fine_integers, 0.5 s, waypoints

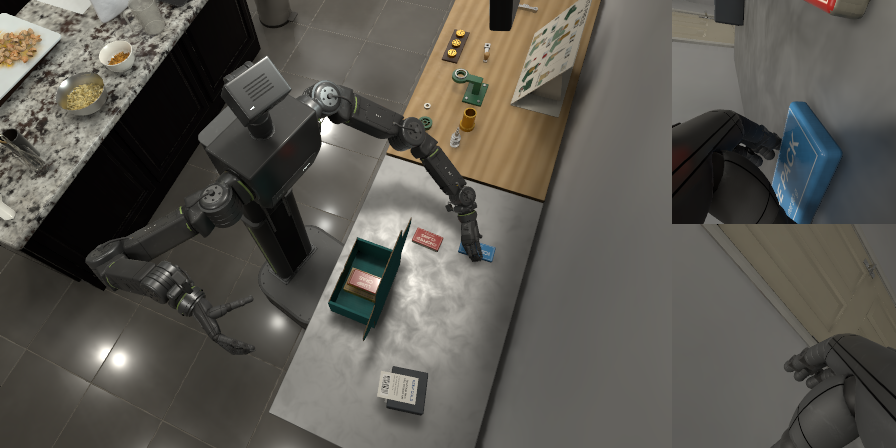R 388 -397 624, 71 68 -20, 66 -74 -15, 81, tips 13 -10 103, 18 89 104, 3 90 105, -11 90 102, -24 88 86. L 631 304 14, 62 15 -77, -29 96 -4, 81, tips 13 8 104, 18 -87 105, 3 -86 105, -11 -87 102, -24 -86 87. Base. Camera 730 -412 1549, -33 29 -90, 78 62 -9
38751,-39734,62407,-19844,-6250,-15233,8060,1253,-1035,10329,1775,8899,10427,330,8962,10528,-1055,8990,10218,-2365,8785,8576,63112,30368,1446,-3833,24264,763,8060,1251,777,10402,1753,-8662,10509,309,-8640,10544,-1058,-8698,10240,-2398,-8585,8693,0,0,0

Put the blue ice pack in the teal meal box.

38741,-39695,62418,-19844,-6264,-15242,8060,1252,-1034,10329,1776,8898,10428,330,8961,10529,-1056,8989,10218,-2365,8784,8576,63108,30300,1496,-3831,24259,761,4757,1268,-1100,10474,1744,-6767,10523,313,-6752,10545,-1053,-6905,10243,-2330,-7301,9142,5,3,1
